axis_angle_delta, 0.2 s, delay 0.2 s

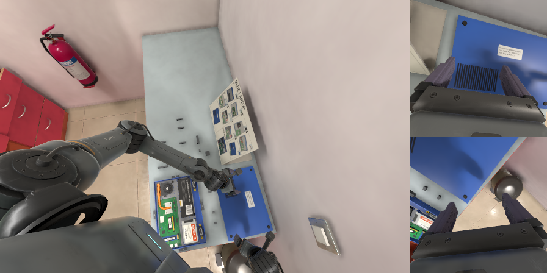R 187 -214 114, 4 6 -100, 17 -98 -5, 94. L 370 -15 77, 40 -37 -84, -61 -79 6, 93. Base. Head 41 69. Camera 202 36 955, 27 24 -93, 65 -76 0

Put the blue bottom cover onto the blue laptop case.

right position: 2.4 0.3 -1.5; rotation: 0.14 0.06 -0.99 16.7
left position: 4.0 0.3 -2.5; rotation: -0.99 0.13 -0.02 0.8
base: 0.0 0.0 0.0
head: 0.1 0.0
